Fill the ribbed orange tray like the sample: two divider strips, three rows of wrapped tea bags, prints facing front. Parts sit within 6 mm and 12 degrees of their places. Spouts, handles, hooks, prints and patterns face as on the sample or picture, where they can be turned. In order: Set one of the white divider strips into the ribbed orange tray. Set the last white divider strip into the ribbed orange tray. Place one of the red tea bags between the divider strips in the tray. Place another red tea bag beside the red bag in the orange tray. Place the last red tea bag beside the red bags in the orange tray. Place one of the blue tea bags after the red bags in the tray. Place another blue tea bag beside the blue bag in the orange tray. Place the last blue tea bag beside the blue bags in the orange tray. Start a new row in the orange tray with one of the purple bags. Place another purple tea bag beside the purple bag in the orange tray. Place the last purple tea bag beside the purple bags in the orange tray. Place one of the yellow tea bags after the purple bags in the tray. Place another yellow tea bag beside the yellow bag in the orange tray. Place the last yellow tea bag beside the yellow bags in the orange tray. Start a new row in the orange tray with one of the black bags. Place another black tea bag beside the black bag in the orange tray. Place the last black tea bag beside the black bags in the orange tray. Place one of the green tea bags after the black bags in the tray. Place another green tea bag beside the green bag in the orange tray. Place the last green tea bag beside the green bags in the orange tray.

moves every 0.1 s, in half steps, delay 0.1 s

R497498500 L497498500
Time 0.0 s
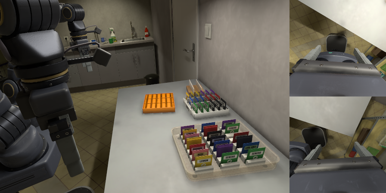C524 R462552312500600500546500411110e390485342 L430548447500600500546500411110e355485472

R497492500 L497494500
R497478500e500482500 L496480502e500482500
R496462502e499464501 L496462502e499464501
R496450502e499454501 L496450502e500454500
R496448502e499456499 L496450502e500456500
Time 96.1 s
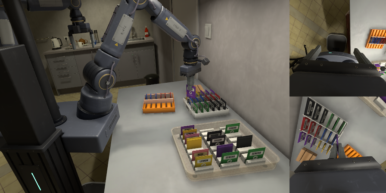C524 R549591463500600500418500442004e494482440 L410533511500600500599500486110e346470465

R460500575501540501500
R459500574500540500500
R459500574500540500500
R460500575501540499500
R459500576501540499500
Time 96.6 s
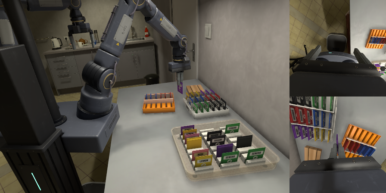C524 R539592484500600500403500476004e490482449 L410533511500600500599500486110e346470465

R460500572500538500500
R461498571500538500500
R467498562500532500500
R473500546500526500500
R485498525503514500500
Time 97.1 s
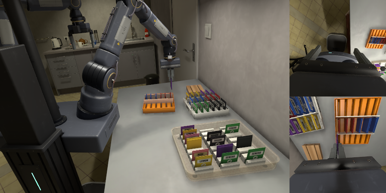C524 R531592501500600499400500507004e486484459 L410533511500600500599500486110e346470465

R493498507
hold
R499498499500500500500
R499500499
R499514499
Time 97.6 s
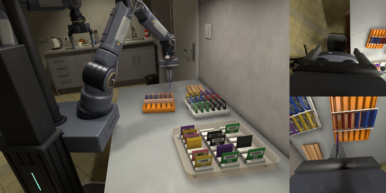C524 R530592502500600501400500509004e486484460 L410533511500600500599500486110e346470465

R499528499
R499538499
R498538496e515518516
R497534494e515516511
R498528493e512512511
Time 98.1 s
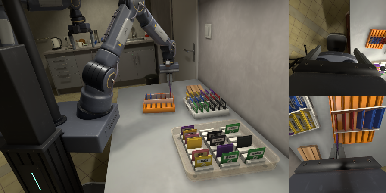C524 R530602502500600500400500509004e489488463 L410533511500600500599500486110e346470465

R498524496e507512512
R497524497499502499500e509514514
R499526499e509516514
R499522499500500500500e507514512
R497518500
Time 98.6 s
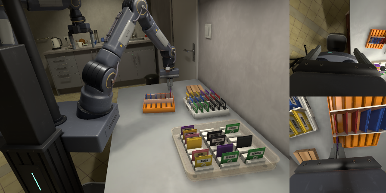C524 R530609502500600500400500510004e491491467 L410533511500600500599500486110e346470465

R499512499
R499506499
hold
hold
hold
R499498499500500500513
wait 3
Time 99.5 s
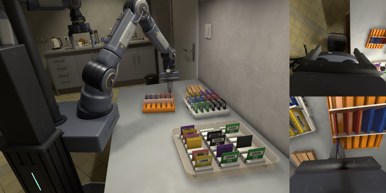C524 R530611502500600500400500510004e492493468 L410533511500600500599500486110e346470465

hold
hold
R497482497
R497454497
R498442479500490500500
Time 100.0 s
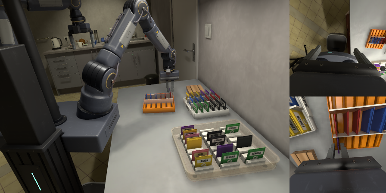C524 R530609502500600500400500510017e491490466 L410533511500600500599500486110e346470465

R501452452501476499500
R502474431500466500500
R502490425500464500500
R502498422500464500500
R502500425500464500500
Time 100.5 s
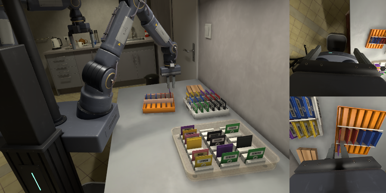C524 R531601487500600500401500485017e490483452 L410533511500600500599500486110e346470465

R502498425500462500500
R503498423500462500500
R502500422500462500500
R502500425499464499500
R502500425499464499500
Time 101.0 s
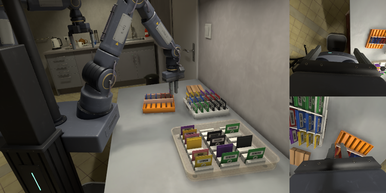C524 R531601467500600501412500452017e491480440 L410533511500600500599500486110e346470465

R502500425500464500500
R500500424499462501500
R502498422500462500500
R502498425500464500500
R502500428500464500500
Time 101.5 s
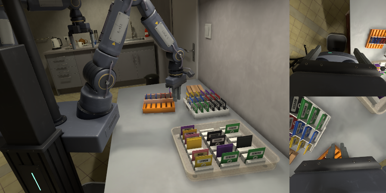C524 R532601447500600501434501425017e490478432 L410533511500600500599500486110e346470465

R503500426500462500500
R503500423499462499500
R500500424499462499500
R500500424500462500500
R502500425500462500500
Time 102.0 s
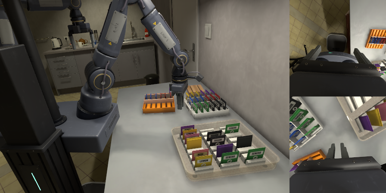C524 R533602427500600500463500407017e490477426 L410533511500600500599500486110e346470465

R502500425500462500500
R502498425500464500500
R502498425499464499500
R502500433499466499500
R500500445500472500500
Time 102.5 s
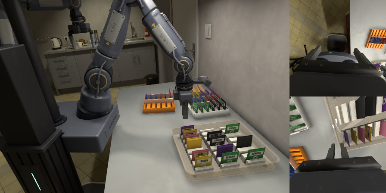C524 R534602407500600500496500400017e492479422 L410533511500600500599500486110e346470465

R499500463500482500500
hold
R498498496
hold
hold
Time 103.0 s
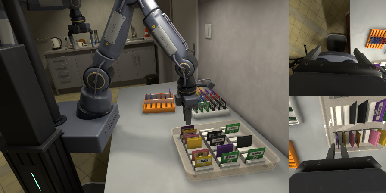C524 R534602401500600500507500400017e493480421 L410533511500600500599500486110e346470465

R497522500
R497544500500498500497
R497546500
R499530501
R497514503
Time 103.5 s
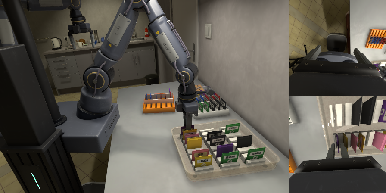C524 R534611401500600500508500400017e500484420 L410533511500600500599500486110e346470465

R497504500
hold
R499498499
R497498500500500500497
hold
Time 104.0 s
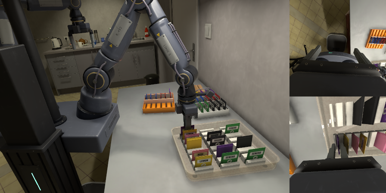C524 R534611402500600500508500400011e500485420 L410533511500600500599500486110e346470465

R499498499500500500497
hold
R499498499500500500497
hold
hold
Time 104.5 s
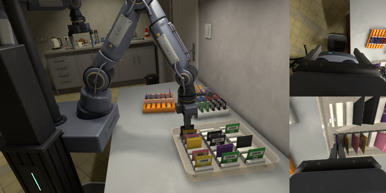C524 R534611402500600500508500400004e500485420 L410533511500600500599500486110e346470465

hold
hold
R499466499500500500507
R497432500500502500500
R497406506500504500500
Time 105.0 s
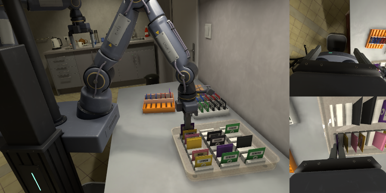C524 R534605402500600500507500400004e495481421 L410533511500600500599500486110e346470465

R496400516500508500500
R493430540500520500500
R489468564500532500500
R489492580500538500500
R489498580500540500500
